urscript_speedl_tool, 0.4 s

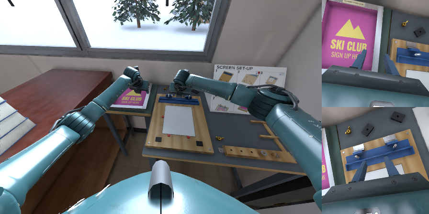R 114 406 550, 10 83 55, 99 0 -17, 50. L -116 407 587, 9 83 55, 99 0 -17, 50. Base. Head 0 43. Camera 506, 0 68 73, 100 0 0

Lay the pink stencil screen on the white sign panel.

speedl(in_tool([0.000, 0.000, 0.000, 0.00, 0.00, 0.00]), a=5) # right
rq_move(139) # right
speedl(in_tool([0.000, 0.000, 0.000, 0.00, 0.00, 0.00]), a=5) # left
rq_move(138) # left
set_base([-0.003, 0.164, 0.094])
set_head([0.00, 0.00])
